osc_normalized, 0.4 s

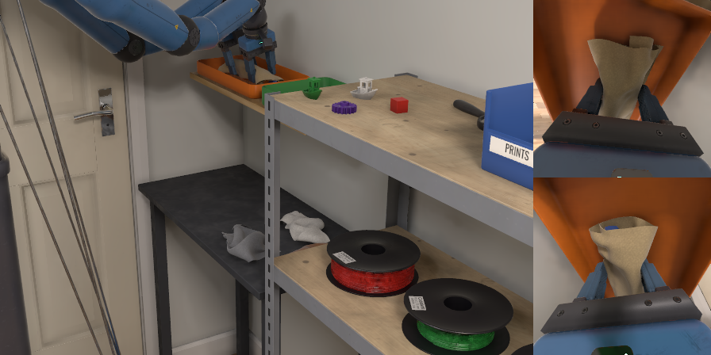R 692 119 394, 24 17 -96, -97 -1 -24, 56. L 691 231 392, 24 -10 -97, 97 1 24, 60. Base. Camera -367 -1725 899, 47 81 -36, 86 -50 0

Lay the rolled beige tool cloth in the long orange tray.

[-0.017, -0.014, 0.059, 0.000, 0.000, 0.000, -0.20, -0.017, 0.012, 0.054, 0.000, 0.000, 0.000, -0.27, 0.000, 0.000, 0.000]
